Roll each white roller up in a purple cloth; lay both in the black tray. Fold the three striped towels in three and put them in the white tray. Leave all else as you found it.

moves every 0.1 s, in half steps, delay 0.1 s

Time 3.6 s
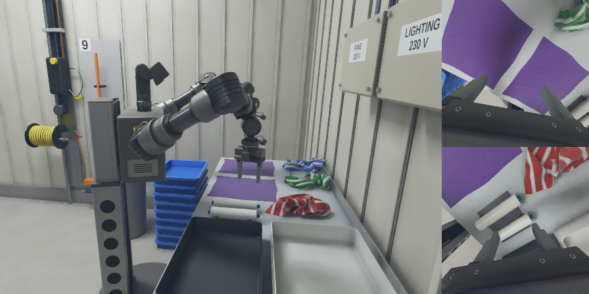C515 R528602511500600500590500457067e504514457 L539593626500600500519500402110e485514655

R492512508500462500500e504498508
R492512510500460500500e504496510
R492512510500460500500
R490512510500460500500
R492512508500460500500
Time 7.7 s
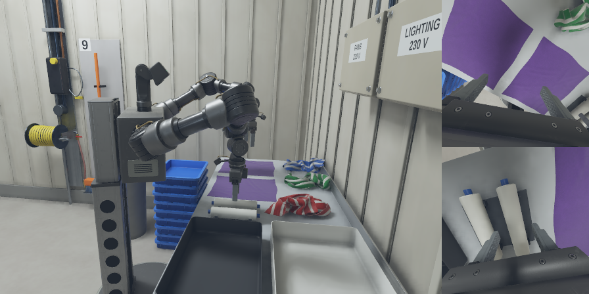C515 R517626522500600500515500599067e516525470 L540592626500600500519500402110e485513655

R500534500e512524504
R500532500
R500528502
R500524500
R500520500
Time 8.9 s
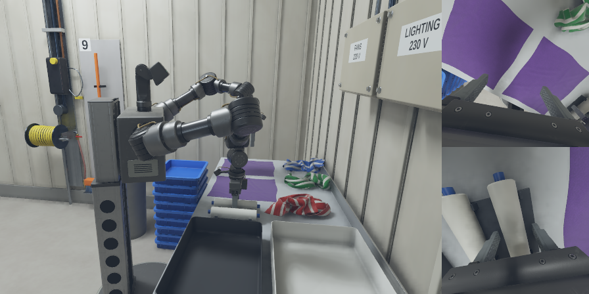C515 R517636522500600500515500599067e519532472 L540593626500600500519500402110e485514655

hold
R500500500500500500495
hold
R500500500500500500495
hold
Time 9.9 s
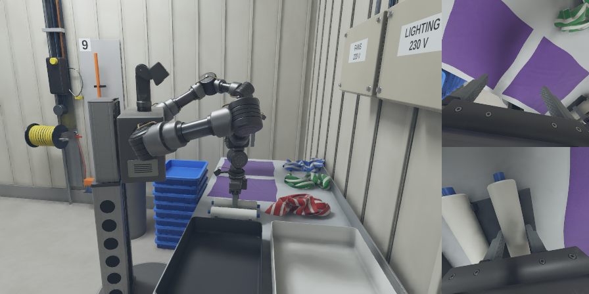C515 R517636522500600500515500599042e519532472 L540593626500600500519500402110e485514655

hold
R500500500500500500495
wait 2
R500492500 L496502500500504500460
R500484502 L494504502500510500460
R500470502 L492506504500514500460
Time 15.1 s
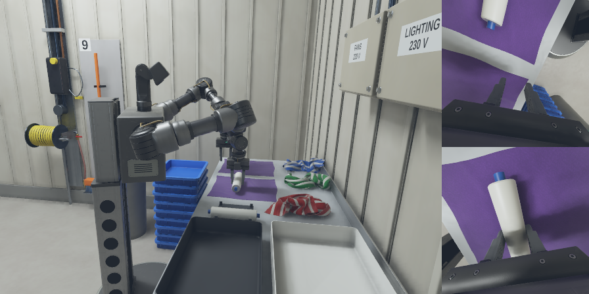C515 R523635584500600500599500485041e521540528 L508620634500600500400500507040e476521678

R498506500 L492506502500514500500
R498504500 L492506502500512500500
hold
hold
hold
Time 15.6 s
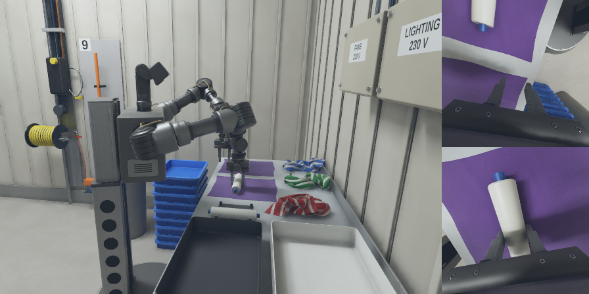C515 R523637584500600500599500485041e521541529 L507622634500600500401500515040e476522679

R500500498500500500522
hold
R500500500
hold
hold
hold
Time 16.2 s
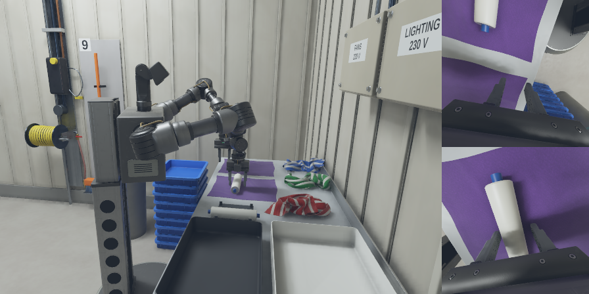C515 R523637584500600500599500485063e521541529 L507622634500600500401500515040e476522679

hold
hold
R500494500
R500486498 L498500498
R500474498
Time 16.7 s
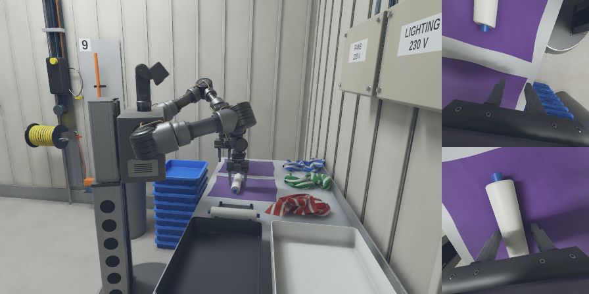C515 R523636584500600500599500486063e521540528 L507622634500600500401500514040e476522679

R498464498e492468498 L498500496
R500460500 L498502496
R500462500 L496502494
R500470498 L496504494
R498478496 L498504494
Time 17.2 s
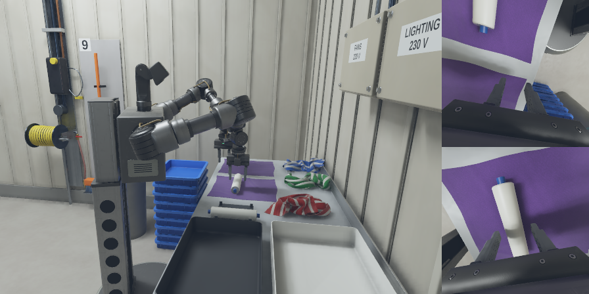C515 R523628584500600500599500486063e519533527 L506622633500600500401500514040e477522678

R492486494 L498504494
R486494492 L498502492
R490498494
hold
hold
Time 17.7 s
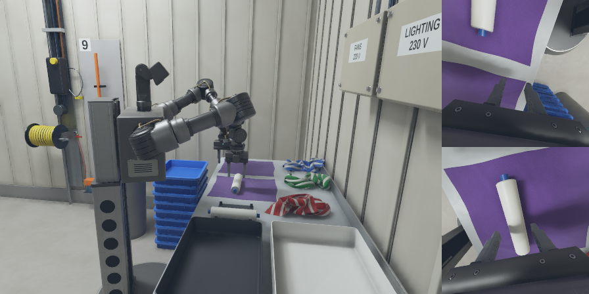C515 R521625583500600500599500485063e519532525 L506623632500600500401500515040e478522677

hold
R482498491500500500495 L498502496
R465498483 L496506488
R453498476 L495508482
R449498474500502500495 L495510478
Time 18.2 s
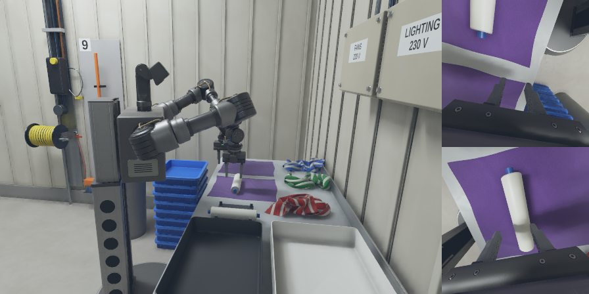C515 R515625580500600500599500485058e520531523 L505624630500600500401500515040e479523676

R447498476 L495512474
R449498476498500500495 L495514470
R457500480e498490496 L495514468
R465500483500500500495 L493514466
R472502487 L493516466
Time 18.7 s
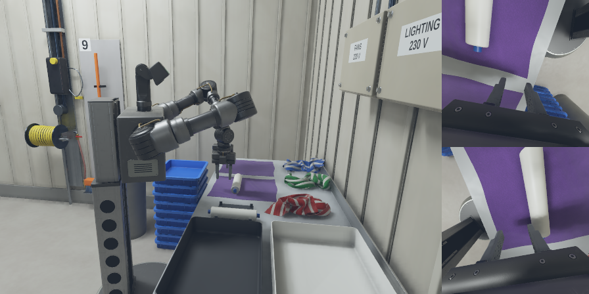C515 R503625574501600500599499485045e520530521 L504627622500600500401500515040e484525670

R478506491500500502495 L493516464
R482512493 L493518464e521506465
R482518493 L493518464
R482522493 L493516466
R482524493 L493514468
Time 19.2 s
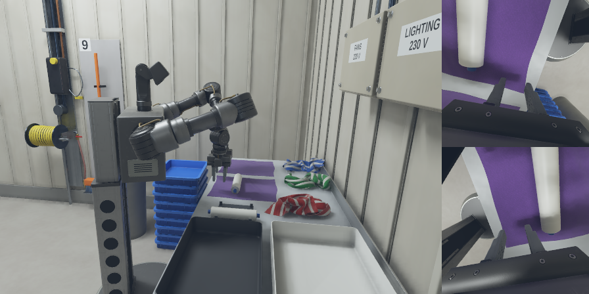C515 R499628572500600500599500485040e520532522 L502632613500600500401500514040e489527662

R486524494 L493512470
R488524494 L495512474
R488524496 L497510476
R490520498 L497508482
R494514498 L496506486
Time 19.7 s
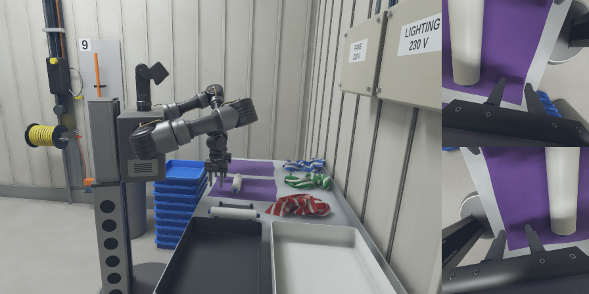C515 R495634571500600500599500485040e521537523 L501635607500600500401500515040e492530656

R496510498 L498504492
L500502496
hold
hold
R500502500 L500502500
R502506500 L500506500
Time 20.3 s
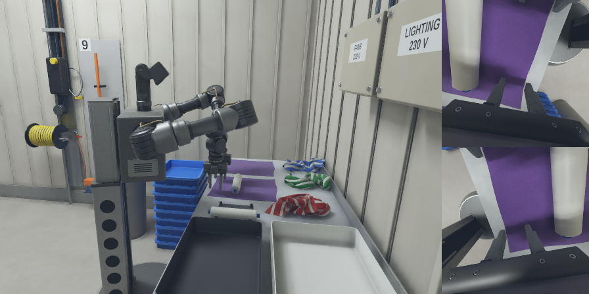C515 R495636571500600500599500485040e522538524 L501635605500600500401500515040e493531655

R502510500 L502510500
R502512500 L502512500
R502512500 L502512500
R502510500 L502512500
R500508500 L500508498
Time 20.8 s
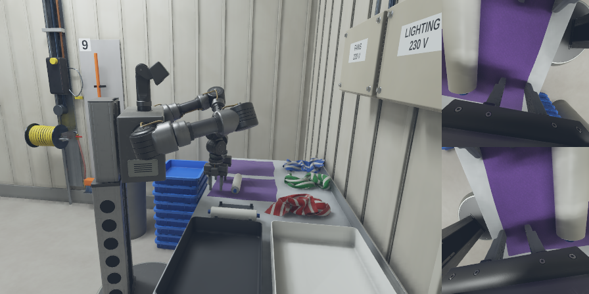C515 R496638571500600500599500485040e522541524 L502638605500600500401500515040e494533655

R500508500 L500506498
R500506500 L500506500
R500508498 L500506500
L500508500
hold
hold
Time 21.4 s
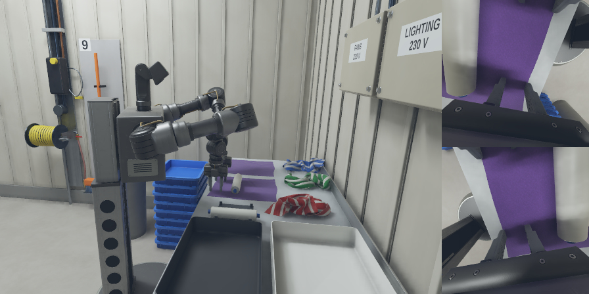C515 R496639571500600500599500485040e523541524 L502639605500600500401500515040e494534655

R500508500500500500497 L500506500500500500497
R500506500 L500504500
hold
R500506498500500500497 L500504500500500500497
hold
R500506498500500500497 L500504500500500500497
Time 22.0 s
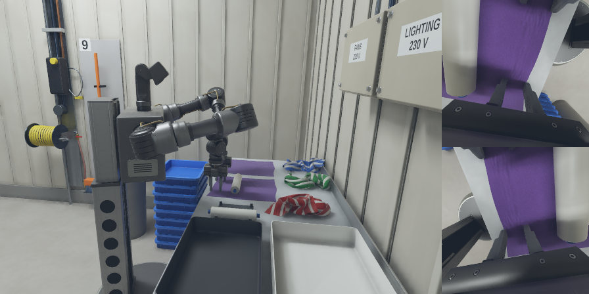C515 R495639571500600501599500485035e523541524 L501639605500600500401500515034e494534655

hold
R500506500498500500497 L500504502500500500497
hold
R502506500500498500497 L500504500500500500497
hold
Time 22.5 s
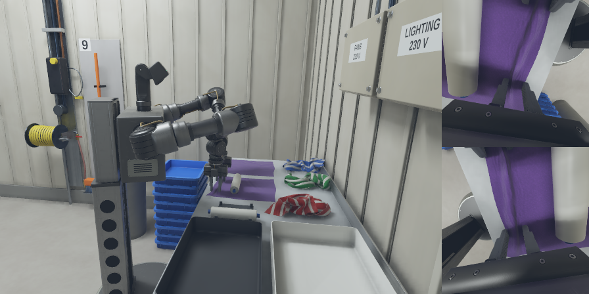C515 R495639571500600500599500485027e522541524 L501639605500600500401500515026e494534655

R502506498500500500497 L502504500500500500497
hold
R502506498500500498497 L500504502500500500497
hold
R500506500500500500497 L500504500500500500497
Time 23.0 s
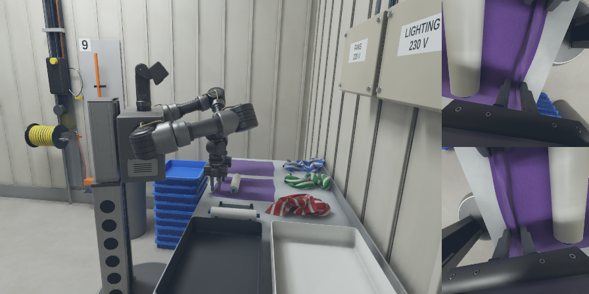C515 R495639571501600501599500485022e522541524 L501639605500600500401500515020e494534655

hold
R502506500498500500497 L502504500500500500497
hold
R502506498500500500497 L500504502500500500497
hold
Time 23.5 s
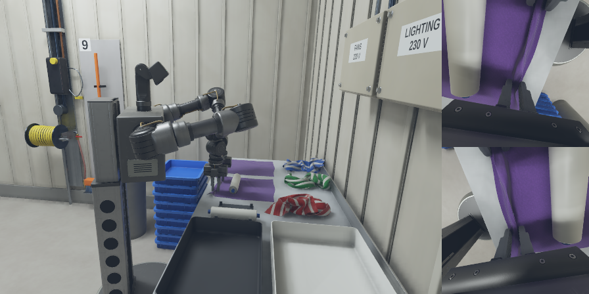C515 R495639571500600500599500485014e522541524 L501639605500600500401500515012e494534655

R502506498500500500497 L502504500500500500497
hold
R500506500500500500497 L500504500500500500497
hold
R502506500500500500497 L500504500500500500497
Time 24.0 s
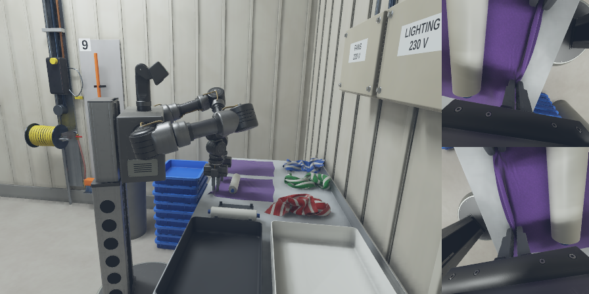C515 R495639571500600500599500485008e523541524 L501639605500600500401500515005e494534655

hold
L500504502
hold
R500506498500500500497
hold
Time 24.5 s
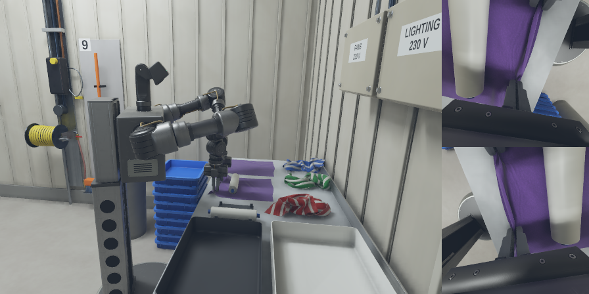C515 R495639571500600500599500485006e522541524 L501639605501600500401501515002e494534655

hold
hold
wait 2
R502502498 L500500502
R504498498 L502496502
R506490498 L502490502
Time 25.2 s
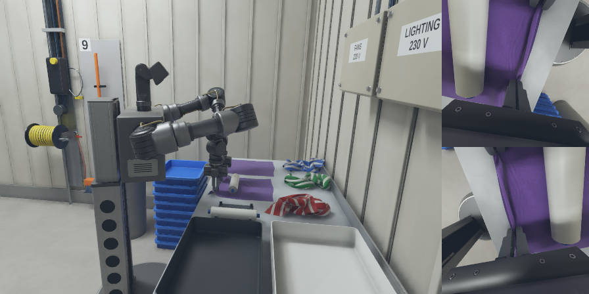C515 R496639571500600500599500485006e523541524 L502639605500600500401500515002e494534655

R506482498e494478498 L504482500
R506478498 L504478498
R508476498 L504478498
R510476498 L506478500500500502500e492478496
R512478498500500502500 L510478498500500504500
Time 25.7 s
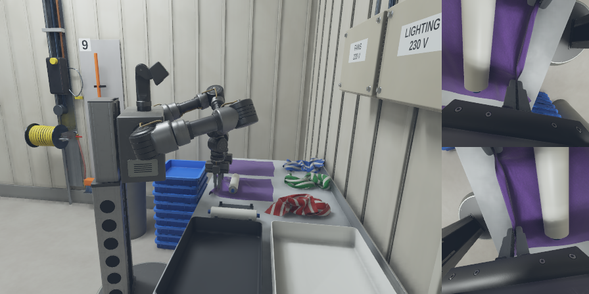C515 R498634570500600500599500485006e522536521 L503634605500600500401500515002e493529655

R514478498500500504500 L512476498502500506500
R514478496502500506500 L514476498502500506500
R516478497502500508500 L516478497502500508500
R516480497502500510500 L518480497502500508500
R518482497502500510500 L520482497502500508500
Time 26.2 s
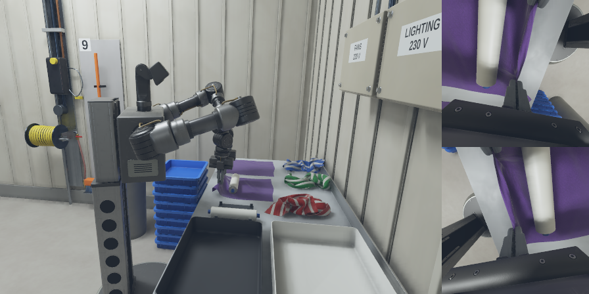C515 R502628570494600501599506485004e522533515 L507628604494600501401494515002e492526653

R522482497502500510497 L522484497502500510500
R524484497502500512500 L524486497502500512500
R526488497502500512500 L526486497502500514500
R526492495502500514500 L526490497504500514500
R526494495502500514500 L526494497504500514500
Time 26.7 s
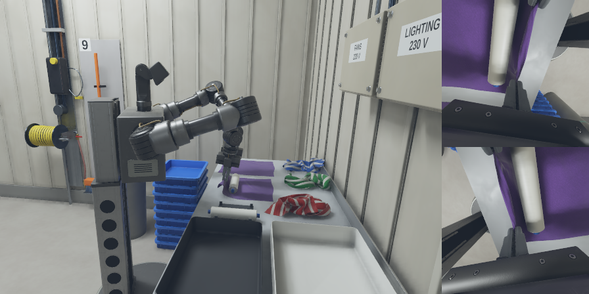C515 R508624569483599503598517486004e523534509 L513624604483598502403483514002e493525648

R524496497502502514500 L524498495504500514500
R524500497502500514500 L522500497504500514500
R522504497502500514500 L522504497504500514500
R522506497504500514500 L520506497502500514500
R520506497504500514500 L520506497502500514500
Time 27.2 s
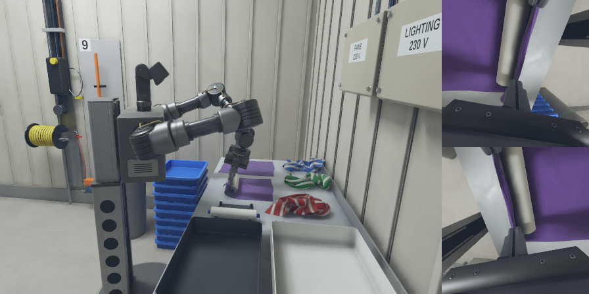C515 R514624568471596504594530486002e524537507 L519624603470595505406470514002e496528637

R518504497504500514500 L518506497502500512500
R516504497502500512500 L516506499504500512500
R516506497502500510500 L516504499504500512500
R514506498502500510500 L514506496502500512500
R514506498502500512500 L514506496502500510500
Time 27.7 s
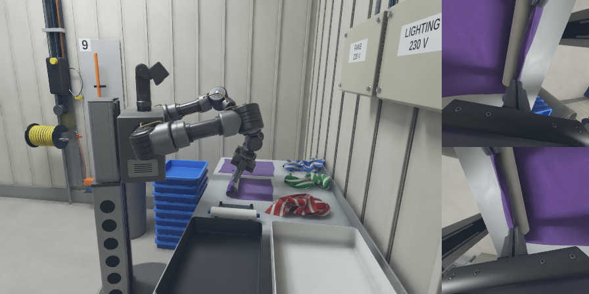C515 R518626567460592506591540487002e525540506 L523626602460591506410459513002e499533625

R512506498502500510500 L512506498502500508500
R510506498500500508500 L512504498502500508500
R508504498500500506500 L508504498502500506500
R506502498 L506504498
R502502498500500502500 L502502500500500502500
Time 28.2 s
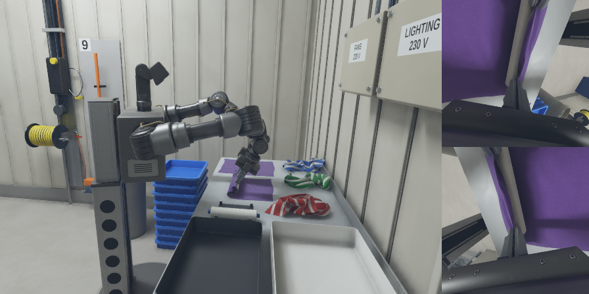C515 R521627567454589507588546487002e526542508 L526627602454589507412454513002e499537616

hold
hold
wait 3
R500500500500500500540 L500500500500500500540
R500500500500500500540 L502500500500500500540
R500500500500500500540 L502500500500500500540
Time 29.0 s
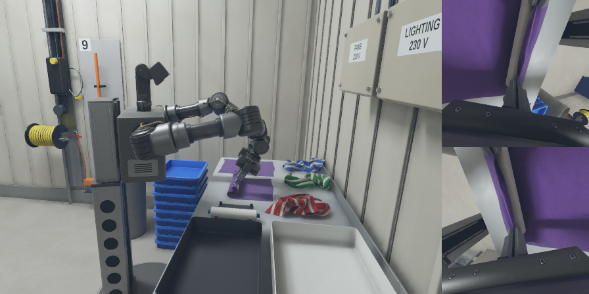C515 R521627567454588507588547487003e526542508 L526627602454588507413453513007e499538615

R500500500500500500540 L500500500500500500540
R500500500500500500540 L498500500500500500540
R500500500500500500535 L498500500500500500529
hold
hold
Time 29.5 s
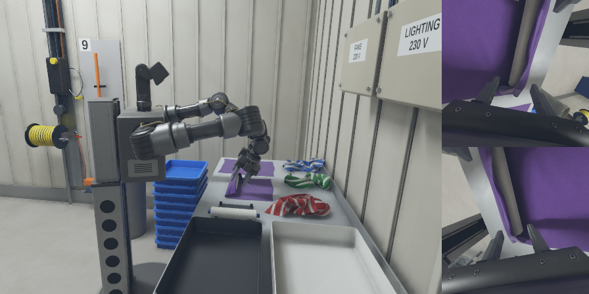C515 R521627567454588507587547487064e526542509 L526627602454588507413453513072e499538615

hold
hold
hold
L502498500
R502500500
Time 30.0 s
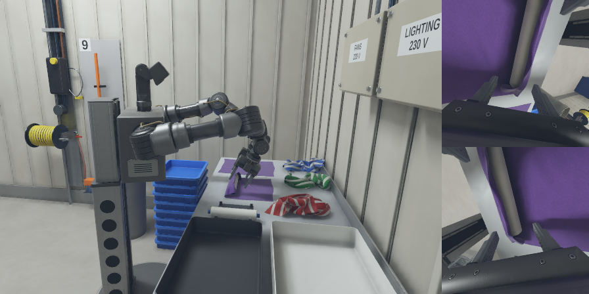C515 R521627567454588507587547487072e526542509 L526627602454588507413453513072e499538615

L502500500
R502500500
L502500500
hold
R500498500
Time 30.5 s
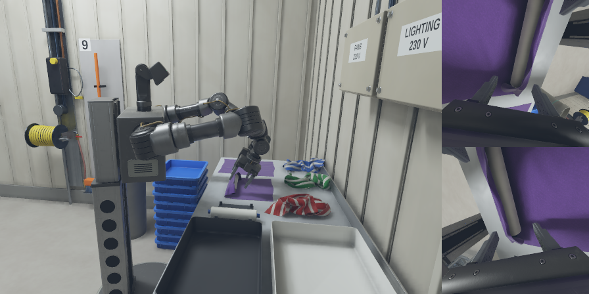C515 R522627567454588507587547487072e526542509 L527627602454588507413453513072e499538614

hold
hold
R500500500
R500500500500500500492 L500500500500500500492
R498500500500500496500 L496500502500500496500
R494498502498500490500 L492498502498500492500
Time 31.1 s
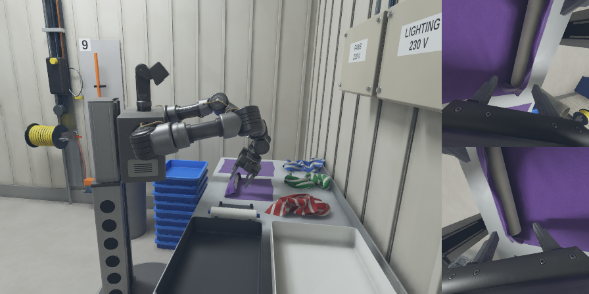C515 R522627567455589507588546487069e526542509 L526627602454589507412454513064e499538615

R488494502499500484492 L488494504497500484492
R484492503497500478491e494474490 L484492503497500478500
R484492503495500474500 L482492503495500472500
R484492503495500470500 L482492501495500470500
R486494502495500470500 L484492501495500470500
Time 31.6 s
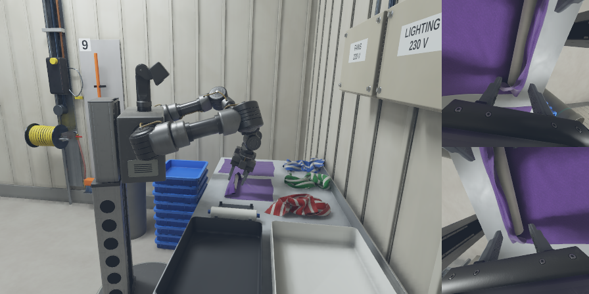C515 R518626567473596504595527486055e524536507 L523626602473596504405473514056e497531636

R490496500495500470500 L488496500495500470500
R492502500495500470500 L492502502495500470500
R494508502495500470500 L496508502495500470500
R496512502495500470500 L496512500495500470500
R498516500495500470500 L496516500495500470500e491498532
